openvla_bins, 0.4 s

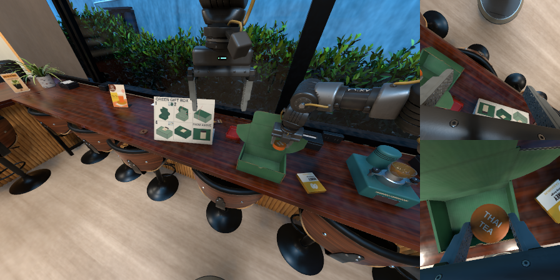R 337 16 673, 13 53 84, 91 26 -31, 57. L 23 -86 347, 0 77 64, -100 0 0, 110. Base. Head 0 40. Camera 654, 0 -77 -64

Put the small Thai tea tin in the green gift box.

125 168 162 129 130 129 124 128 128 128 128 128 128 255 128 128 128 128 128
